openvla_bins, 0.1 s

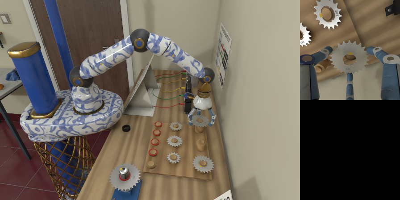R 260 102 1007, 4 84 55, 91 -26 33, 95, tips 0 -57 147, 48 27 147, -47 27 147. Base. Camera 1553, -3 -84 -55

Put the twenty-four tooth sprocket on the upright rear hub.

118 126 117 128 124 125 144 128 128 128 128 128 128 128 128 128 128 128 128
